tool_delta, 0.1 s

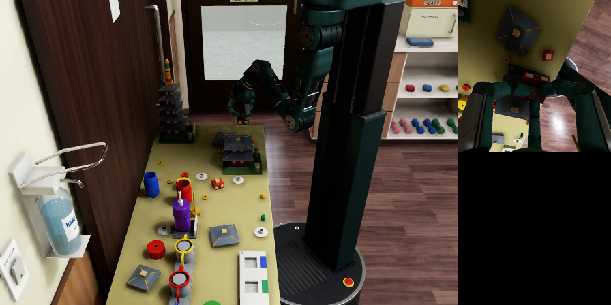R 50 914 1574, 0 100 1, 98 0 -21, 17, tips 0 -17 136, 15 9 136, -14 8 136. Base. Camera 1808, -1 57 82, 100 1 0

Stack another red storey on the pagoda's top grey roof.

R455499481500499501485t500517487i478487481m521488480 B500500500
